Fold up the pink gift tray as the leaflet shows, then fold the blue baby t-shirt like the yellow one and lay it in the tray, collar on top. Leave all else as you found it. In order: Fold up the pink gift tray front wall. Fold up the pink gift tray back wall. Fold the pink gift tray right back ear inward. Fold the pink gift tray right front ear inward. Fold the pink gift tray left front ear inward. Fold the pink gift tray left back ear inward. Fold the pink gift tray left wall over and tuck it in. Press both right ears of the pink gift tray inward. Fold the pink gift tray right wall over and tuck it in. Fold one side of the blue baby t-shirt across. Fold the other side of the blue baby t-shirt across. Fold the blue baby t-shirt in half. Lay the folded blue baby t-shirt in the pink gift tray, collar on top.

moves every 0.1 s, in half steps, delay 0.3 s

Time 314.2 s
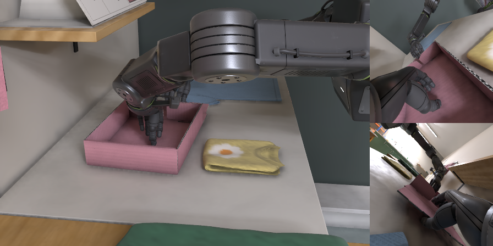C522 R491605540485584447477445419049t517527605i517589604m504590605r490590602l476588585e572565587 L478604480501600507486507401028t513481604i517440605m504440605r490440603l477438591e509533396

Rt499501499 L501516498
Rt499503498
Rt499502498 L501514498500500500500t500500501
Rt499503498
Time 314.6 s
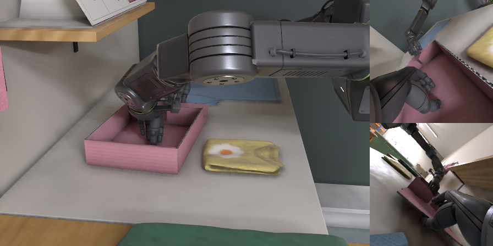C522 R492605540484584447478445419050t517527605i517589604m504590605r490590602l476588585e572565587 L478606480501600507487507401028t512481604i517440605m504440605r490440603l477438591e509534397

Rt499505497
Rt499507497
R500496497t499508498
R497490490501502498500t499506500
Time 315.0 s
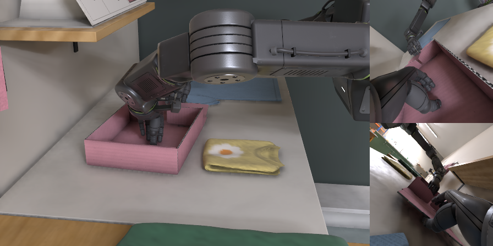C522 R492605540485584447478445419047t516530603i517589604m504590605r490590602l476588585e572565587 L478606480501600506487506401028t513481604i517440605m504440605r490440603l477438591e509534398

R497480485t499503502
R495474484498502499500t499497504
R497470485497502500500t499492504
R497468488494500501500t499490503
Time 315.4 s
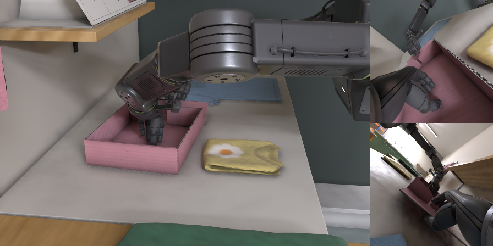C522 R491604539485584448477446419042t515535602i517589604m504590605r490590602l476588585e572564587 L478606480501600506487506401028t513481604i517440605m504440605r490440603l477438591e509534398

R497466490493500502500t499491500
R498466489493500502500t499490499
R497466488t499488499e503504500
R497468485t500495499
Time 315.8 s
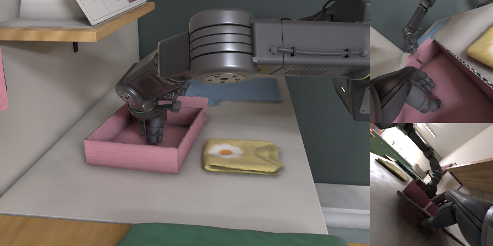C522 R491599537484582446477443421054t514523607i517589604m504590605r490590602l476588585e573563588 L478606480501600506487506401028t513481604i517440605m504440605r490440603l477438591e509534398

R496470482497500500500t501502499
R495472476t501505499
R493474472 Lt499501501
R491480468
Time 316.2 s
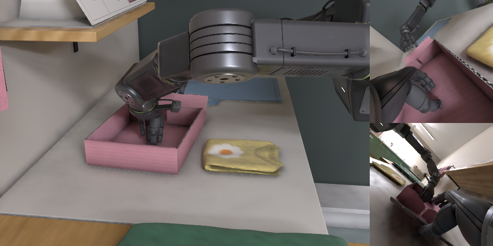C522 R490594535483581444477442422064t513513605i517589604m504590605r490590602l476588585e573564588 L478606480501600506487506401028t513481604i517440605m504440605r490440603l477438591e509534398

R491486466503500500500
R491492466506498499500
R491494466507498498500
R492496464510496497500
